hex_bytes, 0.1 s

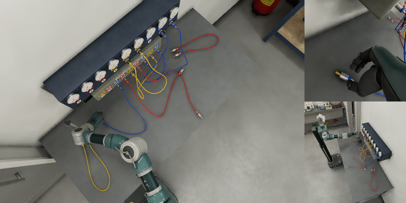R -340 1280 184, -6 99 8, 53 -4 85, 24, tips 15 27 124, 24 66 126, 6 66 125, -10 40 66, -21 39 60. Base. Camera 1322, 0 97 22, 100 0 0

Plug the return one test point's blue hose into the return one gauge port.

8067FE85A800800800BDE800800800800800800800800800800800800800800800800800800
